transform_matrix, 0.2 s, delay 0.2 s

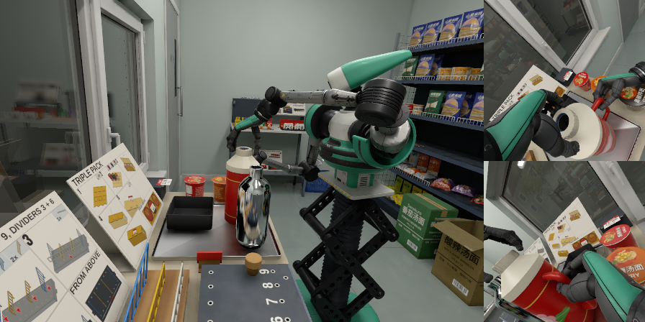R 466 -46 159, 12 98 -13, 99 -12 0, 0, tips 15 38 125, 21 53 126, 4 54 126, -13 55 122, -27 60 109. L 474 40 282, 1 1 -100, -83 56 0, 72, tips 15 -3 124, 21 -90 125, 4 -91 125, -13 -90 121, -27 -92 108. Base. Camera 702 979 519, -22 -93 -28, -98 21 6
right matrix: 0.013 0.993 0.120 0.466 0.129 -0.121 0.984 -0.046 0.992 0.003 -0.129 0.159; gripper: 0.000; thumb: 0.015 0.038 0.125; index: 0.021 0.053 0.126; middle: 0.004 0.054 0.126; ring: -0.013 0.055 0.122; little: -0.027 0.060 0.109
left matrix: -0.557 -0.831 0.006 0.474 -0.831 0.557 0.012 0.040 -0.013 0.001 -1.000 0.282; gripper: 0.072; thumb: 0.015 -0.003 0.124; index: 0.021 -0.090 0.125; middle: 0.004 -0.091 0.125; ring: -0.013 -0.090 0.121; little: -0.027 -0.092 0.108
base: 0.000 0.000 0.000

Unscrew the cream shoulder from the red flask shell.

right matrix: 0.013 0.993 0.120 0.466 0.128 -0.121 0.984 -0.046 0.992 0.002 -0.128 0.159; thumb: 0.015 0.039 0.124; index: 0.021 0.052 0.125; middle: 0.004 0.054 0.125; ring: -0.013 0.056 0.122; little: -0.027 0.059 0.109
left matrix: -0.987 -0.159 0.000 0.475 -0.159 0.987 0.006 0.044 -0.001 0.006 -1.000 0.282; gripper: 0.073; thumb: 0.016 -0.003 0.124
